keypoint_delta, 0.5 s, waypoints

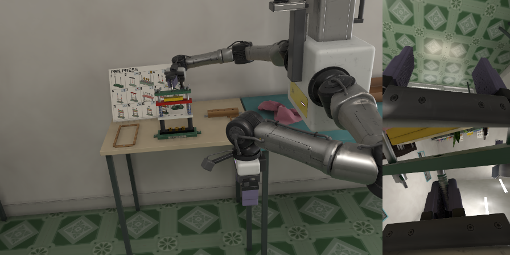R -141 589 1664, -23 24 -94, 97 0 -23, 11. L 98 579 783, 0 100 0, -2 0 100, 94. Base. Camera 1628, -4 45 89, 100 8 0

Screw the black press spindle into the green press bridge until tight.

R500510500511499497490499502 L500500500 B500500500
